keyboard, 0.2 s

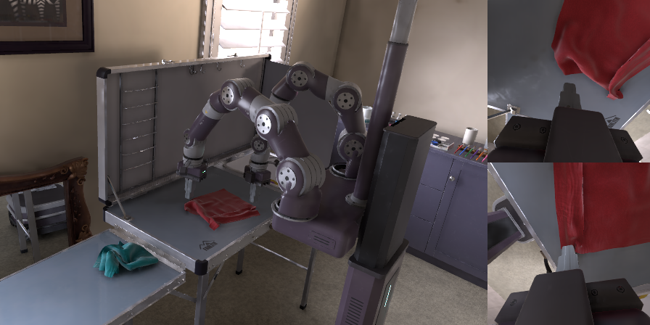R 119 725 1446, 1 100 0, -67 1 74, 0. L -119 711 1399, -3 100 4, 91 4 -42, 0. Base. Camera 1580, 4 37 93, 99 -11 0

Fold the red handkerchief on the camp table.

R> d4 f18 s2 l1 L> d1 f23 w11 i1 j1
